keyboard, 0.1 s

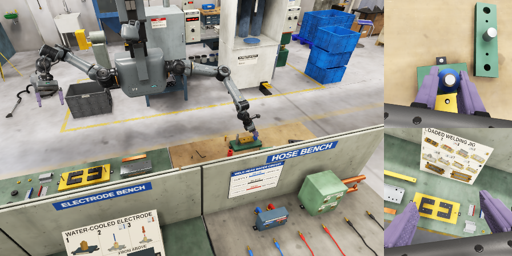R -788 628 1034, 15 81 -57, -77 -26 -58, 94. L 466 1123 1325, 57 82 -1, -1 0 -100, 30. Base. Camera 2072, -2 62 78, 100 3 0

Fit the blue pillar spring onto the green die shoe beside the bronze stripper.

L> f5 x30
